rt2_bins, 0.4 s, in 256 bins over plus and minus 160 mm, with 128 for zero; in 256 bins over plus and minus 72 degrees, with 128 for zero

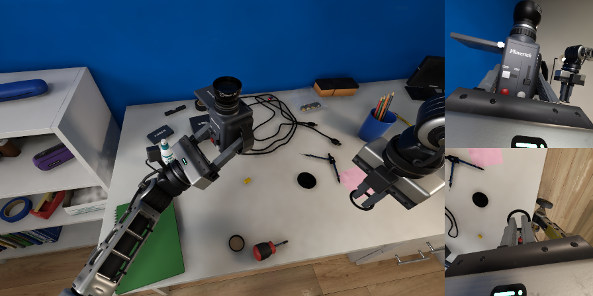R 332 -273 163, 0 0 -100, -86 -52 0, 12. L 431 9 235, 51 -73 47, -82 -57 -1, 68. Base. Head 3 50. Camera 117 4 557, 64 3 -77, 5 -100 0

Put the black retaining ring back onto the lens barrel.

0 139 155 186 128 128 158 216 128 128 128 128 128 128 122 128 128 128 128 128
